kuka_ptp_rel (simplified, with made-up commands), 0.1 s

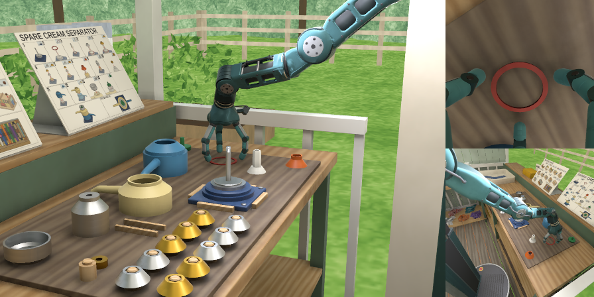R joints -25 41 34 -40 -58 -106, 587 169 38, 0 0 -100, -84 54 0, 98, tips 0 -57 152, 49 29 153, -49 29 153. Torso joints 811. Base. Camera -604 1316 491, 70 -67 -26, -69 -72 0

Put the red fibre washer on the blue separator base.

PTP_REL {A1 -0.04, A2 0.81, A3 -2.25, A4 -0.68, A5 1.04, A6 1.20}
GRIP(97.9)
